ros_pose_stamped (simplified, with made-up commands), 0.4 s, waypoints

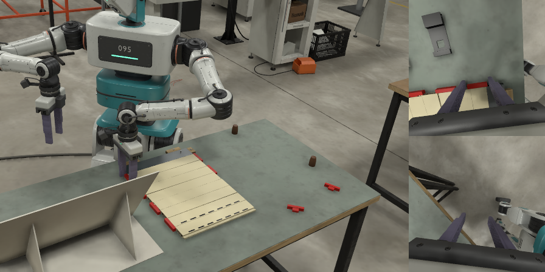R 358 -193 99, 0 0 -100, -100 2 0, 64. L 417 101 12, 0 0 -100, -70 -72 0, 65. Base. Camera 1725 546 1006, -85 -12 -50, -19 98 8
right_pose: {position: {x: 0.3578, y: -0.1926, z: 0.0989}, orientation: {x: 0.701, y: -0.713, z: 0.000, w: 0.001}}
right_gripper: {position: 0.0644}
left_pose: {position: {x: 0.4171, y: 0.1014, z: 0.0120}, orientation: {x: -0.926, y: 0.377, z: 0.000, w: 0.000}}
left_gripper: {position: 0.0646}
base: {forward: 0.0000, left: 0.0000, turn_left: 0.000}

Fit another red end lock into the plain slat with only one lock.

right_pose: {position: {x: 0.3572, y: -0.1930, z: 0.0983}, orientation: {x: 0.701, y: -0.713, z: 0.000, w: 0.001}}
left_pose: {position: {x: 0.4172, y: 0.1111, z: 0.0573}, orientation: {x: -0.927, y: 0.376, z: 0.001, w: -0.001}}
base: {forward: 0.0000, left: 0.0001, turn_left: 0.000}
